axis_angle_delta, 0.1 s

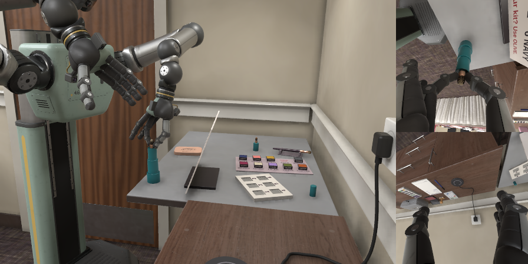R 560 -342 333, 64 -1 -77, 0 100 -1, 126, tips 0 -75 145, 23 74 147, 0 74 147, -23 74 147. L 440 -35 138, -12 -29 -95, 98 -18 -7, 10, tips 0 14 145, 23 -87 141, 0 -13 146, -23 -79 145. Base. Camera 1049 -885 440, -45 86 -25, 89 46 1

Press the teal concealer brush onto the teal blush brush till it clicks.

right position: 0.0 0.0 0.0
left position: 0.0 -0.1 -0.3; gripper: 0.0; thumb: 0.0 -0.1 -0.1; index: 0.0 0.0 0.0; middle: 0.0 0.1 0.0; ring: 0.0 0.1 0.0
base: 0.0 0.0 0.0
